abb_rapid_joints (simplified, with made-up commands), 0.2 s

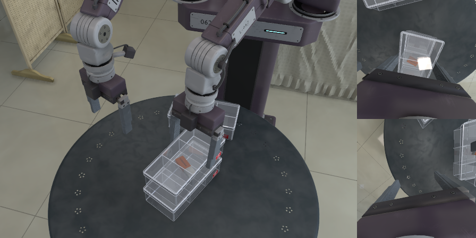R joints 12 53 75 1 52 11, 521 -287 847, 1 1 -100, 41 91 1, 110. L joints -26 67 48 -1 57 3, 563 -57 834, 13 -6 -99, 39 92 0, 100. Torso joints 621. Camera 1084 59 1511, -66 -19 -73, -27 96 -1
T_ROB_R: MoveAbsJ [12.3,52.5,74.6,0.6,52.5,11.3], v10, fine, tool0;
T_ROB_R: g_MoveTo 109.6;
T_ROB_L: MoveAbsJ [-26.0,67.0,47.7,-0.6,56.7,3.2], v10, fine, tool0;
T_ROB_L: g_MoveTo 99.6;
Set_torso [620.7];

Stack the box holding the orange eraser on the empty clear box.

T_ROB_R: MoveAbsJ [12.6,52.9,75.1,0.1,51.6,11.5], v40, fine, tool0;
T_ROB_L: MoveAbsJ [-26.1,69.3,46.1,-0.4,55.5,2.5], v80, fine, tool0;
T_ROB_L: g_MoveTo 95.7;
